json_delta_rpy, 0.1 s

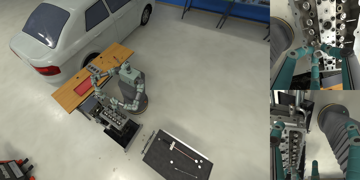R 465 -146 1024, -12 8 -99, -96 25 14, 142, tips 0 -82 147, 71 41 147, -71 41 147. L 518 77 990, 18 1 -98, 92 34 17, 14, tips 0 24 146, 9 -5 145, -9 -5 145. Base. Camera 748 730 2515, -36 -34 -87, -57 82 -9

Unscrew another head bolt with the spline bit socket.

{"left": {"position": {"x": -0.1, "y": -0.1, "z": -0.5}, "grip": 0.20}}
